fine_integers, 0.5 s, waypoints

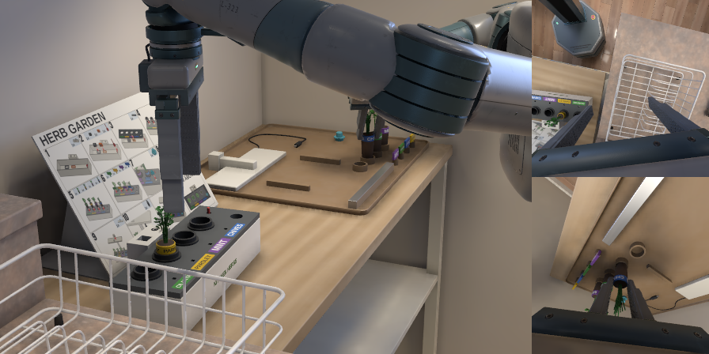R 336 -671 85, 9 -55 -83, 99 17 0, 33. L 624 398 332, 0 0 -100, 0 100 0, 128. Base. Camera 440 1409 697, 7 -94 -33, -100 -7 -2
33638,-67124,8526,16985,20188,-5249,3256,62374,39759,33210,19,-31393,-22,12800,0,0,0

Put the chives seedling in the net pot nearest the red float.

43125,-49693,13041,16811,20349,-5085,2956,62424,39810,33170,20,-31395,-10,12800,0,11,3
